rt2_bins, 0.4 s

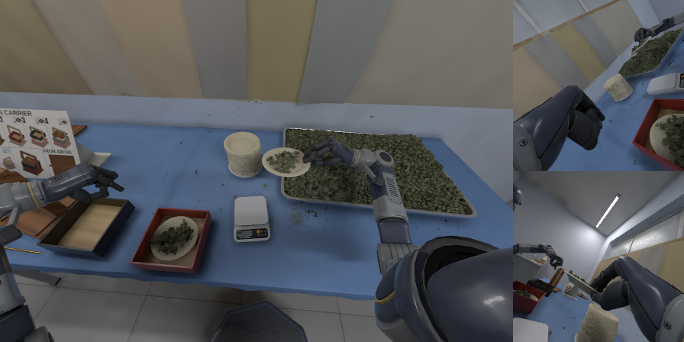R 489 -263 983, 19 89 -41, 19 38 91, 0, tips 15 36 124, 24 49 125, 6 48 124, -10 43 56, -22 42 51. L 497 300 975, 30 -43 -85, -48 70 -53, 0, tips 21 -44 80, 17 -48 125, 6 -43 74, -10 -40 66, -22 -39 60. Base. Head -12 47. Camera 111 -17 1383, 67 -14 -73, -21 -98 0

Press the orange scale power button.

0 128 127 128 128 128 128 255 128 128 128 128 128 128 128 128 128 128 128 128 128 128 128 128 127 128 128 128 128 255 128 128 128 128 128 128 128 128 128 128 128 128 128 128 128 125 141 127 128 128
